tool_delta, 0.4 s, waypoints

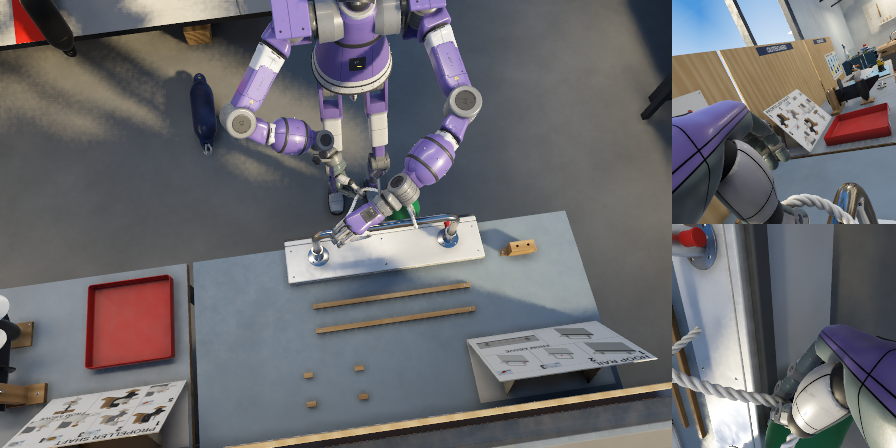R 33 1591 733, 82 7 -57, -24 94 -23, 0, tips 15 41 123, 21 50 125, 4 47 124, -12 47 122. L -27 1410 529, -50 85 -18, 63 50 59, 51, tips 15 -13 124, 21 -79 125, 4 -79 126, -12 -80 122. Base. Camera 1689, -3 93 37, 100 3 0

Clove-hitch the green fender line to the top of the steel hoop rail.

R499504500500500500500t507541475i497474485m501491493r499500500 L501502452500500500499t500499500i501498500m500500500r500500500 B500500500
